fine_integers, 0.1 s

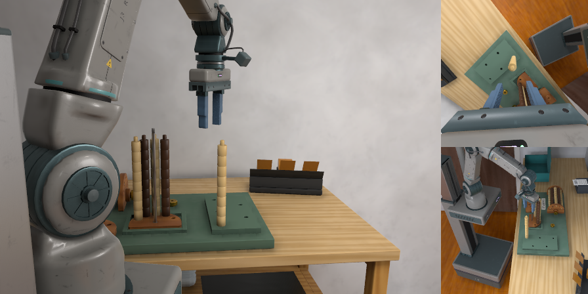R 511 -116 294, 1 0 -100, -93 38 -1, 50. Base. Camera -384 -264 431, 97 13 -21, 14 -99 1
51145,-11601,29419,-17490,25953,-47,4977,0,0,0

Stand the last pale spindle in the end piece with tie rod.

50348,-14188,26512,-16268,26833,-107,4977,-8,0,1
